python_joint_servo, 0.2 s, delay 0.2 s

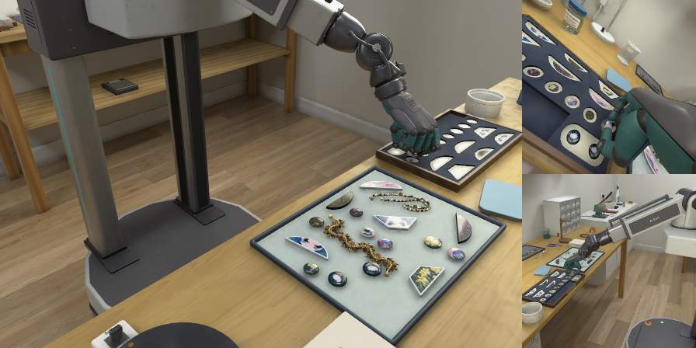R joints -26 65 57 -30 -32 45, 605 228 771, 3 0 -100, 100 2 3, 0, tips 18 32 104, 18 63 105, 7 33 70, -8 29 64, -17 31 57. Torso joints 697. Base. Camera 989 -554 1234, -63 57 -53, 67 74 0
arm.servo_j([-0.447, 1.130, 0.057, -0.517, -0.559, 0.793])
arm.gripper.move(0.000)
arm.move_thumb(0.018, 0.032, 0.104)
arm.move_index(0.018, 0.063, 0.105)
arm.move_middle(0.007, 0.033, 0.070)
arm.move_ring(-0.008, 0.029, 0.064)
arm.move_little(-0.017, 0.031, 0.057)
torso.move(0.697)
base.move(0.000, 0.000, 0.000)

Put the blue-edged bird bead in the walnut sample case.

arm.servo_j([-0.439, 1.125, 0.060, -0.513, -0.551, 0.785])
arm.move_thumb(0.018, 0.039, 0.100)
arm.move_index(0.019, 0.056, 0.102)
arm.move_ring(-0.009, 0.029, 0.063)
arm.move_little(-0.016, 0.032, 0.057)
